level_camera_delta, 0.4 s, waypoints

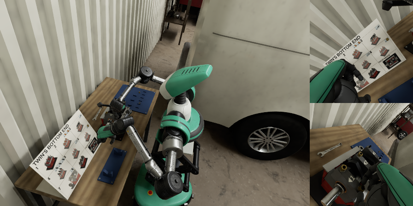R -136 935 946, 0 100 0, -3 0 100, 8, tips 17 30 107, 18 63 108, 7 43 68, -10 42 59, -22 40 53. L -140 830 645, 0 100 -1, 97 0 -24, 22, tips 15 -21 124, 15 -72 125, 6 -43 74, -10 -40 66, -21 -39 60. Base. Camera 1112, 9 63 77, 99 -14 0

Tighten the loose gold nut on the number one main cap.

R500498501500489500501t500500500i500499500m500501506r500499506l501499506 L500500500t500500500i500500500m500500499r500500500l500500500
